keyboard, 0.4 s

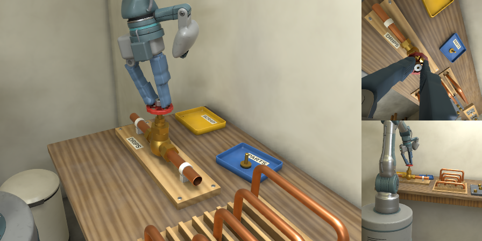R -37 303 682, 21 97 -8, 90 -23 -37, 16. Camera 458, 0 46 89, 100 0 0

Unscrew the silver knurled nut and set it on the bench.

> a1 w7 q45 x16
